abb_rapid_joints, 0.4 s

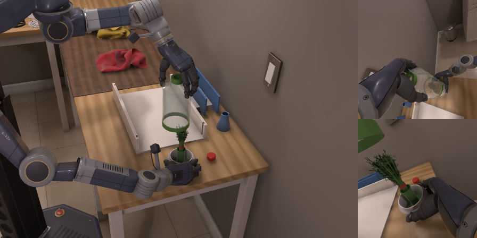R joints -11 47 -36 26 106 -43 -26, 566 174 39, -36 79 -49, 91 41 0, 90, tips 15 -4 125, 21 103 125, 4 101 125, -12 98 122, -27 95 107. L joints 45 91 -66 98 71 -85 37, 537 166 346, -1 0 -100, -98 21 1, 80, tips 15 -2 125, 21 -95 126, 4 -98 125, -12 -95 122, -28 -92 108. Torso joints 661. Base. Camera 887 -700 939, -29 74 -61, 92 39 4
T_ROB_R: MoveAbsJ [-11.0,46.6,-36.4,25.7,106.3,-42.6,-26.1], vmax, fine, tool0;
T_ROB_R: g_MoveTo 90.4;
T_ROB_R: Set_thumb [15.5,-3.7,124.9];
T_ROB_R: Set_index [20.8,102.5,125.2];
T_ROB_R: Set_middle [3.9,100.7,125.1];
T_ROB_R: Set_ring [-12.3,97.8,121.9];
T_ROB_R: Set_little [-27.2,95.4,106.8];
T_ROB_L: MoveAbsJ [45.4,90.7,-66.2,97.8,70.8,-84.6,37.5], vmax, fine, tool0;
T_ROB_L: g_MoveTo 79.9;
T_ROB_L: Set_thumb [14.7,-1.5,124.7];
T_ROB_L: Set_index [21.4,-94.9,125.7];
T_ROB_L: Set_middle [3.9,-98.0,125.2];
T_ROB_L: Set_ring [-12.2,-95.2,121.6];
T_ROB_L: Set_little [-28.1,-92.1,107.6];
Set_torso [661.3];
Set_base [0.0,0.0,0.0];

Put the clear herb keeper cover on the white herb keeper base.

T_ROB_R: MoveAbsJ [-10.5,46.4,-37.1,26.8,105.5,-42.4,-24.7], vmax, fine, tool0;
T_ROB_R: g_MoveTo 75.0;
T_ROB_R: Set_thumb [18.2,50.8,118.2];
T_ROB_R: Set_index [20.7,76.5,129.2];
T_ROB_R: Set_middle [3.9,79.9,124.0];
T_ROB_R: Set_ring [-12.4,90.6,122.6];
T_ROB_R: Set_little [-28.1,96.6,106.2];
T_ROB_L: MoveAbsJ [43.7,92.6,-68.1,93.5,68.9,-83.9,40.6], vmax, fine, tool0;
T_ROB_L: g_MoveTo 65.4;
T_ROB_L: Set_thumb [17.2,-53.9,113.8];
T_ROB_L: Set_index [20.1,-65.5,124.7];
T_ROB_L: Set_middle [4.0,-81.4,124.7];
T_ROB_L: Set_ring [-11.0,-87.5,121.9];
T_ROB_L: Set_little [-28.1,-92.7,107.5];
Set_torso [658.5];
Set_base [0.0,0.1,0.0];
